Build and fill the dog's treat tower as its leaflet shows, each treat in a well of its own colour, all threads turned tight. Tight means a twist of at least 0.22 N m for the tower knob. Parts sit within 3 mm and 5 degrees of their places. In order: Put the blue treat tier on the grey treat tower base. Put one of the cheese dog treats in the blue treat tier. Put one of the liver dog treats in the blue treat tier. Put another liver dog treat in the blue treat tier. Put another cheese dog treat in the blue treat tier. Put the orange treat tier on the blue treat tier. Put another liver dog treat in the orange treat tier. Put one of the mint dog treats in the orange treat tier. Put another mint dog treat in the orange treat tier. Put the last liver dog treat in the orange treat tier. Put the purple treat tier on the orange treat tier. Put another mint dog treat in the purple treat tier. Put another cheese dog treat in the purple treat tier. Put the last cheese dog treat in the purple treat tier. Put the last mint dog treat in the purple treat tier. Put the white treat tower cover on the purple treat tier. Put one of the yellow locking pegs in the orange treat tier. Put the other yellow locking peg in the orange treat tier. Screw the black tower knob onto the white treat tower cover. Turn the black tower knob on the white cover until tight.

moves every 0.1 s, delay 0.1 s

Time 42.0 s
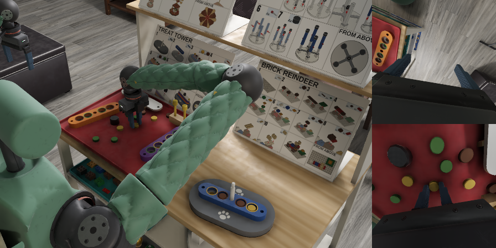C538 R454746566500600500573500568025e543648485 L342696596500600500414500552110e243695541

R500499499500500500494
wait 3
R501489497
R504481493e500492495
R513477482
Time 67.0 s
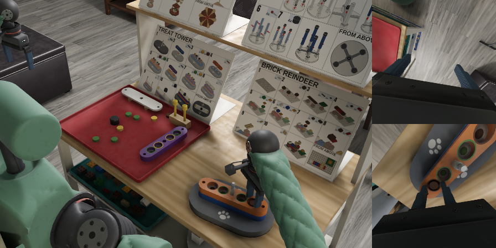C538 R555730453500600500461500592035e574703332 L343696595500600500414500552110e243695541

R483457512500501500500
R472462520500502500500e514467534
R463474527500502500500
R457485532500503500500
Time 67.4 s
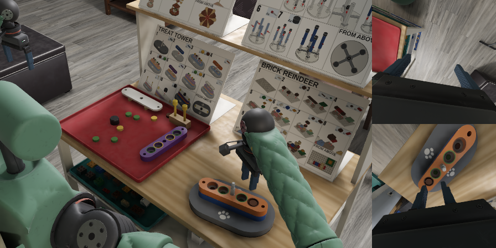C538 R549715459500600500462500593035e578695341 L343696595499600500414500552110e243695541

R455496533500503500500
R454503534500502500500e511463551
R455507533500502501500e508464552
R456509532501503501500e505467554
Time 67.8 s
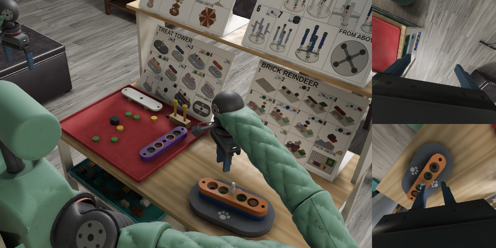C538 R530712473501600499466501594035e583678361 L343696596499600500414500552110e243695541

R456511532501503501500e503470558
R457512532501502500500e501472560
R457513532501502500500e498474563
R456512532501503501500e494476566
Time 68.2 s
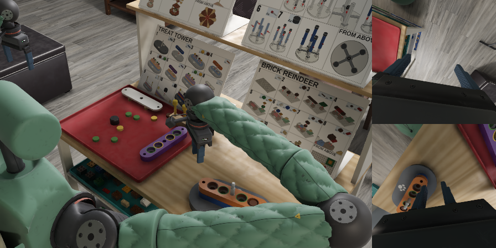C538 R511716487501600500469501595035e584665384 L342696596500600500414500552110e243695541

R456512532500503501500e492478567
R456512532501502501500e488481568
R457512533501502501500e485483567
R457512533501503501500e482486567
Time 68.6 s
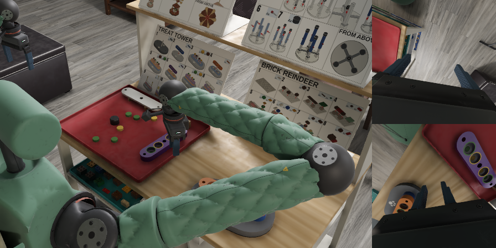C538 R492721501501600499473501596035e580654412 L342696596500600500414500552110e243695541

R456512533501503500500e479488567
R457512532501502500500e478492564
R457512532501502501500e474494563
R456511533501503501500e471495562
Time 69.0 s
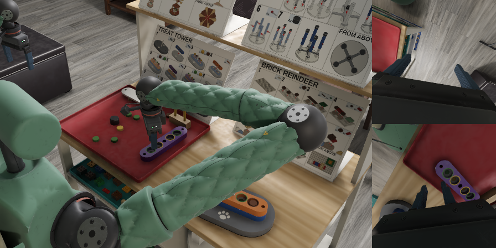C538 R474727515501600499477501597035e571648439 L342696596500600500414500552110e243695541

R456512533501503501500e468498561
R456512533501502501500e467501559
R457511532501502500500e465502556
R458511532500503500500e464504553
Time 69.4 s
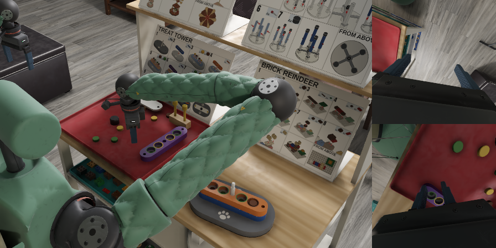C538 R455732529500600500481500598035e558645463 L342696596500600500414500552110e243695541

R461510529e467506546
R471507522501502501500e474506534
R480505514
R491502506
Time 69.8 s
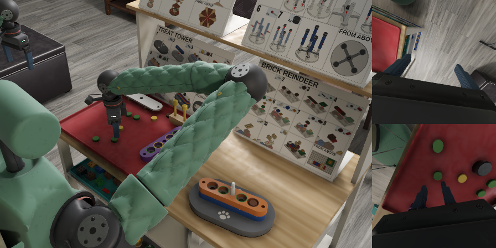C538 R439737542501600499484501599035e544645482 L342696596500600500414500552110e243695542

hold
hold
hold
R500507500
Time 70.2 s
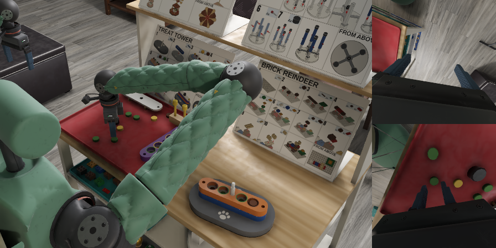C538 R436738543500600500484500599035e542646484 L343696596500600500414500552110e243695542

R500516500
R500519499
R500515498
R500508498
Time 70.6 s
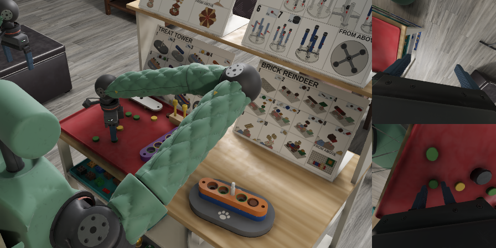C538 R436743544500600500485500599035e542649486 L342696596500600500414500552110e243695541

hold
hold
R500498499500500500485
hold
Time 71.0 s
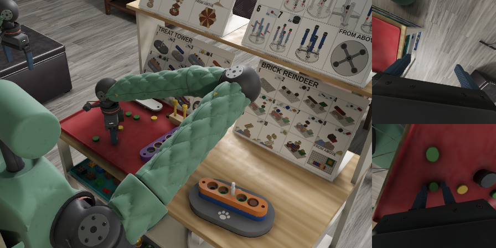C538 R436746544500600500484500599035e542650487 L342696596500600500414500552110e243695542

hold
R501499499
hold
R500499499500500500494
hold
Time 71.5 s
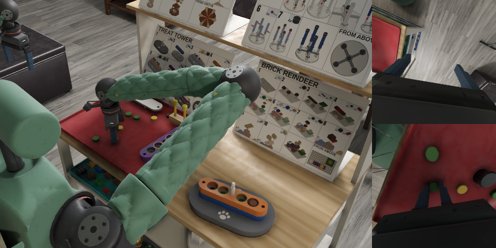C538 R436746544500600500484500599025e542650487 L342696596500600500414500552110e243695542

hold
hold
R502492498
R504486496
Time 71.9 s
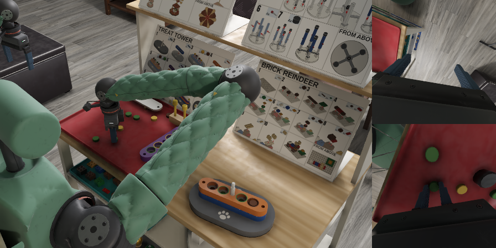C538 R436746544500600499484501599025e542650487 L342696596500600500414500552110e243695542

R513483489e508492487
R523483481
R533482472
R540483468
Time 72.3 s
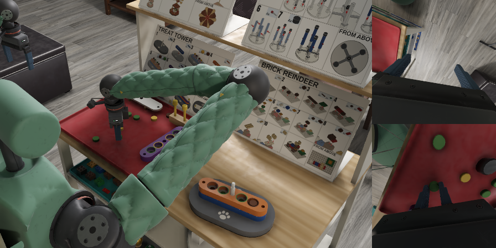C538 R443739538500600500484500599025e546647480 L342696596500600500414500552110e243695542

R542484467e531499455
R542484466e530499452
R542484465e530502449
R543486465e529505447
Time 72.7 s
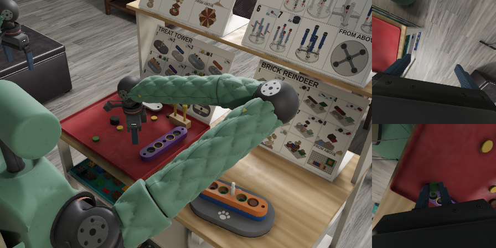C538 R461732525500600500484500599025e561646459 L342696596500600500414500552110e243695541

R544486465e527507445
R543486466e525510444
R542486466e522512444
R543486466500501499500e520514441
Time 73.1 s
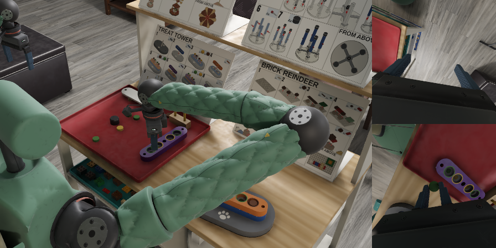C538 R479727510500600500484500599025e573648434 L343696596500600500414500552110e243695541

R543485466e517516440
R544485465e514519439
R543485465e512521440
R543486465e508523441
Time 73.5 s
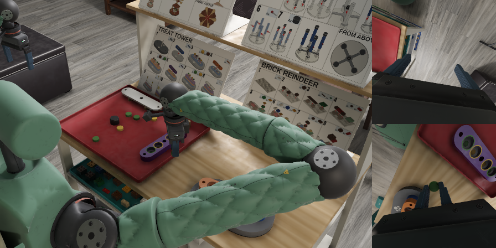C538 R497721496500600501485499599025e581655406 L342696596500600500414500552110e243695541

R544486466e505525442
R543486467e502526446
R544485466e500528445
R543486466e498530449
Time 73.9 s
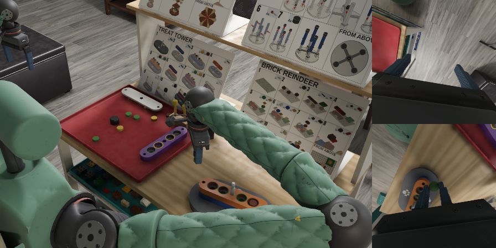C538 R516716482500600501485499599025e584666379 L342696596500600500414500552110e243695541

R543486465e495531453
R544486465e493530455
R543486466
R542488468
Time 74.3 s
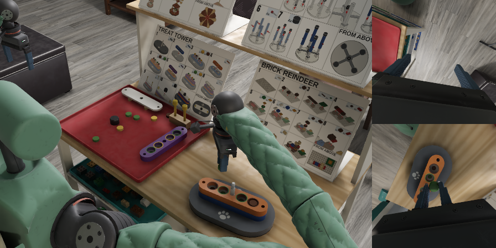C538 R534710468500600501485499599025e582680356 L342696596500600500414500552110e243695541

R535497473
R525509480
R513525490
R504536497
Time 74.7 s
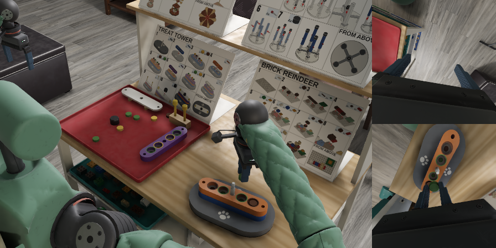C538 R547711458500600500485500599025e578692342 L343696595500600500414500552110e243695541

R500533500
R500524499
R500512499
hold
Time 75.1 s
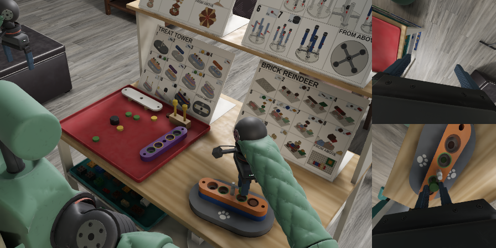C538 R547725458500600500485500599025e577697339 L343696596500600500414500552110e243695541

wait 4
R499499499
hold
hold
hold
R499506499
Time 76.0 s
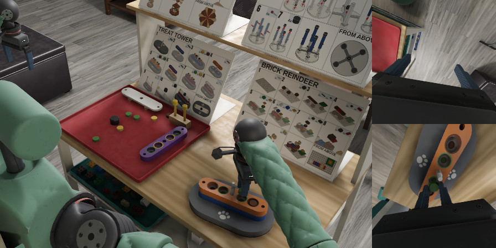C538 R547725458500600500485500599025e577697339 L343696596500600500414500552110e243695541

R499513499
R499516499
R500513499500500500510
R500507498
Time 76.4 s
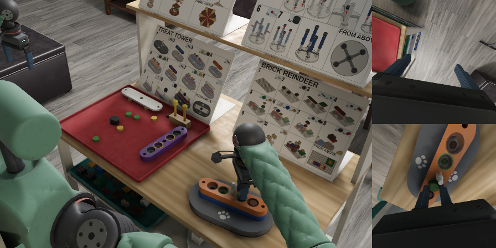C538 R547729458500600500485500599025e577698338 L343696596500600500414500552110e243695541

hold
R499499499
R499497499
R500488499
